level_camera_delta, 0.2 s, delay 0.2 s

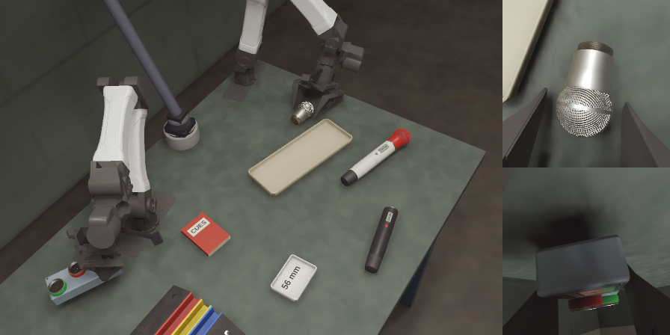R -421 1057 622, -56 77 -31, 48 -1 -88, 62. L 84 1092 1146, -30 88 -37, -77 1 64, 75. Camera 1960, -5 76 65, 100 7 0

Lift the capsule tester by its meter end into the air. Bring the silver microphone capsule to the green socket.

R500500500500500500490 L500500499499500500462
